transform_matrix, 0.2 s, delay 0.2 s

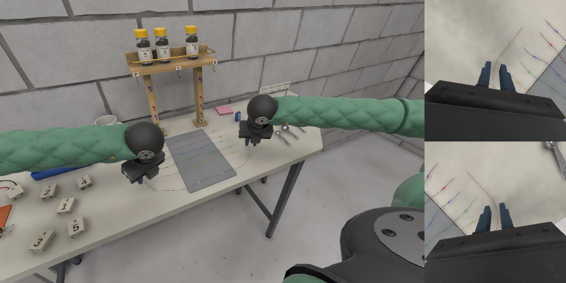R 564 -451 37, 33 -21 -92, -53 -85 0, 20. L 587 -42 38, 36 15 -92, 38 -92 0, 20. Camera 136 -46 504, 68 -37 -63, -48 -88 0
right matrix: 0.785 -0.525 0.329 0.564 -0.483 -0.851 -0.205 -0.451 0.388 0.002 -0.922 0.037; gripper: 0.020
left matrix: 0.853 0.382 0.357 0.587 0.352 -0.924 0.148 -0.042 0.386 -0.001 -0.922 0.038; gripper: 0.020

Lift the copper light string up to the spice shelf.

right matrix: 0.785 -0.525 0.330 0.566 -0.483 -0.851 -0.206 -0.451 0.389 0.002 -0.921 0.014
left matrix: 0.850 0.385 0.360 0.588 0.357 -0.923 0.142 -0.043 0.387 0.008 -0.922 0.014
